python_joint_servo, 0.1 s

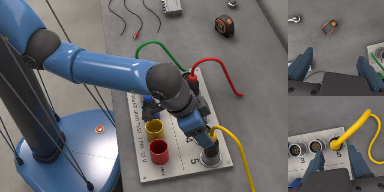R joints 11 25 73 12 -80 -35, 656 -280 138, 35 15 -93, 40 -92 0, 54. L joints 2 19 104 1 -109 -2, 571 233 239, 24 0 -97, 0 -100 0, 94. Torso joints 832. Base. Camera 737 -829 922, -25 61 -75, 96 26 -10
right.servo_j([0.193, 0.439, 1.283, 0.216, -1.399, -0.608])
right.gripper.move(0.054)
left.servo_j([0.039, 0.324, 1.821, 0.009, -1.902, -0.038])
left.gripper.move(0.094)
torso.move(0.832)
base.move(0.000, 0.000, 0.000)

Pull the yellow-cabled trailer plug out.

right.servo_j([0.184, 0.457, 1.192, 0.217, -1.327, -0.614])
left.servo_j([0.039, 0.325, 1.819, 0.009, -1.902, -0.038])
